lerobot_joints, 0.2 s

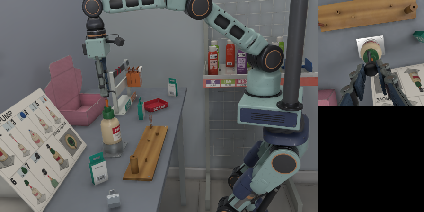R joints -43 47 -10 46 7 88 13, 523 400 248, 0 0 -100, -39 92 0, 23. Torso joints 348. Base. Camera -109 1242 574, 42 -83 -37, -90 -42 -7
{"j1.pos": -43.1, "j2.pos": 46.7, "j3.pos": -9.7, "j4.pos": 45.6, "j5.pos": 7.0, "j6.pos": 88.3, "j7.pos": 13.1, "grip.pos": 17, "t1.pos": 348.4, "forward.pos": 0.0, "left.pos": 0.0, "turn_left.pos": 0.0}

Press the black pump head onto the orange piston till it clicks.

{"j1.pos": -43.1, "j2.pos": 46.7, "j3.pos": -9.7, "j4.pos": 46.3, "j5.pos": 7.0, "j6.pos": 87.6, "j7.pos": 13.1, "grip.pos": 9, "t1.pos": 348.4, "forward.pos": 0.1, "left.pos": 0.0, "turn_left.pos": 0.0}
